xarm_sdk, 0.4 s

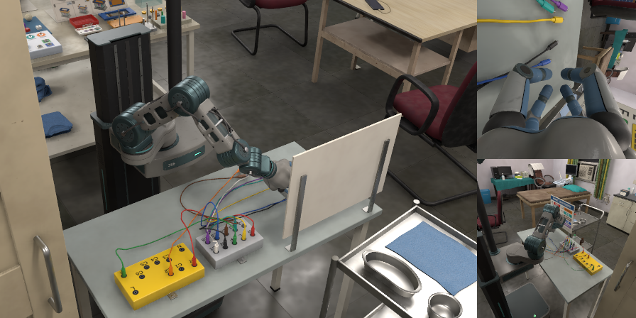R 525 258 76, 11 76 -64, 76 35 55, 29, tips 0 -24 157, 24 0 158, 0 24 158, -24 0 157. Base. Camera 1520 -892 1289, -60 53 -60, 63 77 5
arm.set_servo_cartesian([525.4, 258.4, 76.2, 139.6, -32.5, 139.4])
arm.set_gripper_position(153)
arm.move_thumb(0.0, -24.1, 157.4)
arm.move_index(24.3, 0.0, 157.8)
arm.move_middle(0.0, 23.8, 157.6)
arm.move_ring(-23.9, 0.0, 157.4)
base.move(0.0, 0.0, 0.0)

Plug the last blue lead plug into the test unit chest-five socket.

arm.set_servo_cartesian([523.6, 265.8, 71.4, 139.8, -32.6, 139.3])
arm.set_gripper_position(152)
arm.move_index(24.4, 0.0, 157.8)
arm.move_middle(0.0, 23.9, 157.6)
arm.move_ring(-23.8, 0.0, 157.4)
base.move(0.1, 0.0, 0.0)
